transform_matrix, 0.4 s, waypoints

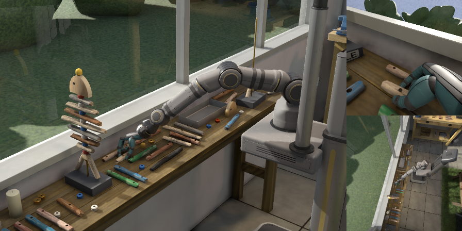R 552 452 13, -5 53 -85, 100 8 0, 11, tips 13 22 104, 13 54 105, 5 37 62. Base. Camera -594 1654 957, 54 -73 -42, -80 -60 0
matrix: -0.070 0.996 -0.046 0.552 0.843 0.084 0.531 0.452 0.533 -0.002 -0.846 0.013; gripper: 0.011; thumb: 0.013 0.022 0.104; index: 0.013 0.054 0.105; middle: 0.005 0.037 0.062
base: 0.000 0.000 0.000

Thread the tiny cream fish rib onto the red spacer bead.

matrix: -0.064 0.997 -0.042 0.552 0.842 0.077 0.533 0.447 0.535 -0.001 -0.845 0.045; gripper: 0.000; thumb: 0.014 0.036 0.101; index: 0.015 0.041 0.101; middle: 0.005 0.037 0.058
